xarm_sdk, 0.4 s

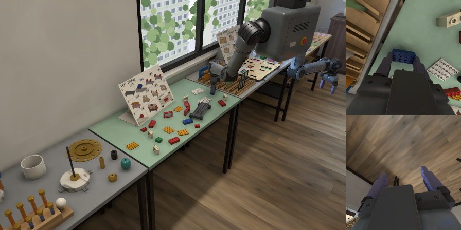R -56 -603 77, 0 0 -100, -97 26 0, 94. L 493 44 32, 0 0 -100, -61 79 0, 59. Base. Camera -960 1433 1080, 69 -48 -54, -57 -82 0
right.set_servo_cartesian([-55.5, -603.3, 77.1, -179.9, 0.0, -105.1])
right.set_gripper_position(850)
left.set_servo_cartesian([493.3, 43.6, 32.0, -180.0, 0.0, -142.1])
left.set_gripper_position(530)
base.move(0.0, 0.0, 0.0)

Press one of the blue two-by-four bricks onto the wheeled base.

right.set_servo_cartesian([-55.4, -603.4, 77.3, -179.9, 0.0, -105.1])
left.set_servo_cartesian([492.2, 45.6, 44.0, -180.0, 0.0, -141.6])
left.set_gripper_position(423)
base.move(0.1, 0.0, 0.0)
